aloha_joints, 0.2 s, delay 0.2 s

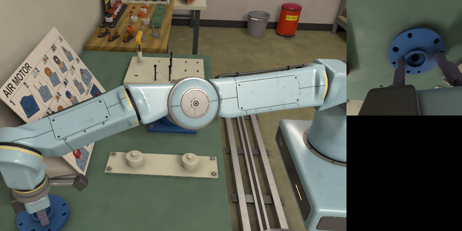R joints -13 84 31 22 -59 92 -35, 752 230 5, -1 0 -100, 54 -84 -1, 58. Torso joints 585. Base. Camera 463 624 574, 3 -81 -58, -100 -5 2
[-0.230, 1.473, 0.543, 0.390, -1.027, 1.599, -0.614, 0.81, 0.585, 0.000, 0.000, 0.000]

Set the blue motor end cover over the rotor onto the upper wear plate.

[-0.214, 1.452, 0.552, 0.446, -1.019, 1.555, -0.580, 0.25, 0.585, 0.000, 0.000, 0.000]
